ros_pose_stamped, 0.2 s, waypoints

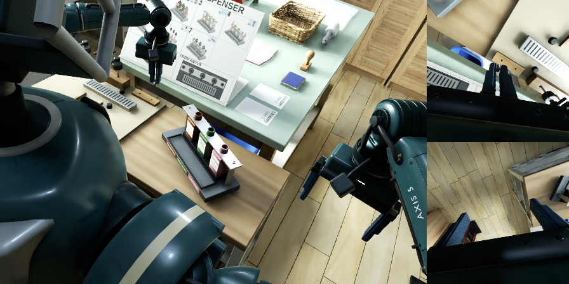R 358 -341 1079, 0 0 -100, 1 100 0, 110. L 578 291 922, 1 -1 -100, -42 91 -1, 8. Base. Camera -88 -310 1536, 64 34 -69, 59 -79 16
right_pose: {position: {x: 0.3576, y: -0.3413, z: 1.0793}, orientation: {x: -0.004, y: -1.000, z: -0.002, w: 0.001}}
right_gripper: {position: 0.1100}
left_pose: {position: {x: 0.5781, y: 0.2915, z: 0.9222}, orientation: {x: -0.217, y: 0.976, z: -0.005, w: 0.005}}
left_gripper: {position: 0.0080}
base: {forward: 0.0000, left: 0.0000, turn_left: 0.000}

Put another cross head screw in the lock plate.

right_pose: {position: {x: 0.3578, y: -0.3413, z: 1.0795}, orientation: {x: -0.004, y: -1.000, z: -0.002, w: 0.001}}
left_pose: {position: {x: 0.5712, y: 0.2353, z: 0.9362}, orientation: {x: -0.400, y: 0.917, z: -0.006, w: 0.002}}
left_gripper: {position: 0.0051}
base: {forward: -0.0001, left: 0.0001, turn_left: 0.000}
